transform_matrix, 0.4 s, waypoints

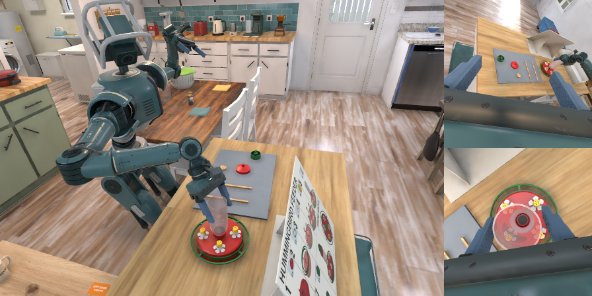R 463 -509 145, 38 -25 -89, -56 -83 0, 73. L 293 244 439, 71 -59 -38, -49 -80 34, 110. Base. Camera 542 -1076 718, -9 84 -53, 100 8 -4
right matrix: 0.739 -0.557 0.378 0.463 -0.496 -0.831 -0.254 -0.509 0.456 0.000 -0.890 0.145; gripper: 0.073
left matrix: 0.512 -0.488 0.707 0.293 0.055 -0.803 -0.594 0.244 0.857 0.343 -0.384 0.439; gripper: 0.110
base: 0.000 0.000 0.000

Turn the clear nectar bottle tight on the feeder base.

right matrix: 0.816 -0.453 0.360 0.463 -0.409 -0.892 -0.194 -0.508 0.409 0.011 -0.913 0.144; gripper: 0.078
